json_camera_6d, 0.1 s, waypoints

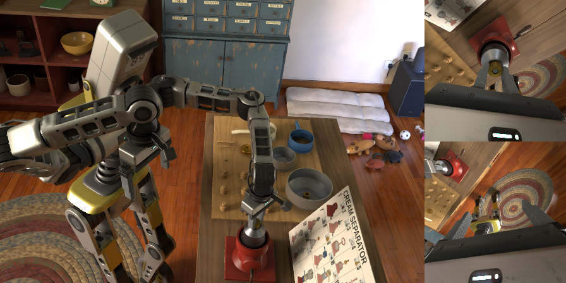R -147 83 969, -4 75 66, -57 52 -63, 110. L 135 249 1316, -4 75 66, -73 43 -53, 28. Base. Camera 2036, 4 -75 -66
{"right": {"position": [-0.147, 0.083, 0.969], "rotation": [0.818, 0.402, -0.412, -0.574, 0.522, -0.630], "gripper": 0.110}, "left": {"position": [0.135, 0.249, 1.316], "rotation": [0.683, 0.500, -0.532, -0.729, 0.427, -0.535], "gripper": 0.028}, "base": [0.000, 0.000, 0.000]}

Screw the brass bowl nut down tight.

{"right": {"position": [-0.147, 0.084, 0.969], "rotation": [0.818, 0.402, -0.412, -0.575, 0.522, -0.630], "gripper": 0.110}, "left": {"position": [0.136, 0.249, 1.315], "rotation": [0.071, 0.659, -0.749, -0.997, 0.016, -0.081], "gripper": 0.018}, "base": [0.000, 0.000, 0.000]}
